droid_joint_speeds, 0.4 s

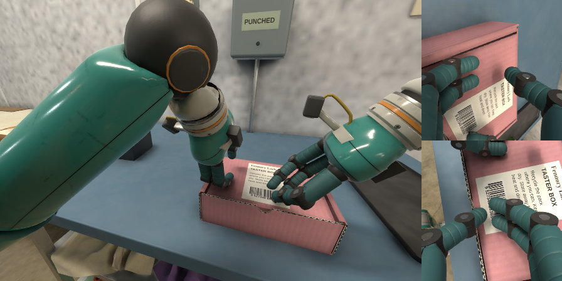R joints 76 59 -75 116 -100 41 -97, 428 -25 88, 12 61 -79, 98 -19 0, 3, tips 0 -14 144, 12 5 147, -12 7 147. L joints 40 20 -32 123 10 -101 -142, 476 70 93, 61 -11 -79, 77 -18 62, 27, tips 0 23 146, 12 -22 147, -12 -22 146. Torso joints 462. Base. Head 16 23. Camera 196 25 265, 88 25 -40, 27 -96 0

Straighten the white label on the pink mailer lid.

[0.14, 0.08, 0.02, 0.08, 0.14, 0.05, 0.03, 0.69, 0.000, -0.030, 0.003, 0.000, 0.053, 0.000, 0.000, 0.048, 0.000, 0.12, -0.05, 0.10, 0.08, 0.07, -0.22, -0.03, 0.56, 0.000, 0.027, 0.000, 0.000, -0.026, 0.000, 0.000, -0.026, 0.000, 0.001, 0.000, 0.000, 0.000, 0.00, 0.00]
